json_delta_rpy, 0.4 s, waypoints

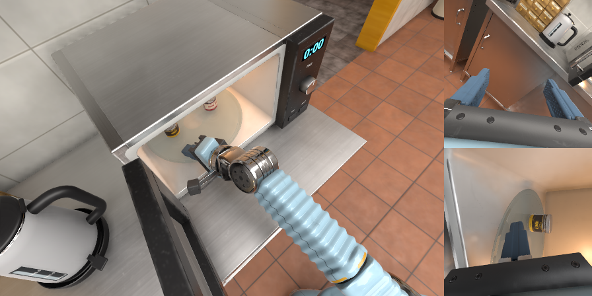R 591 -518 968, 78 -43 -46, 41 -21 89, 0. L 321 260 937, 85 -47 -24, -34 -84 43, 94. Camera 416 -242 1448, 15 -51 -85, -99 -10 -12

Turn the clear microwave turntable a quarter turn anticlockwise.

{"right": {"position": {"x": 0.6, "y": -0.4, "z": -3.2}}, "left": {"position": {"x": 0.2, "y": -0.1, "z": -0.1}}}
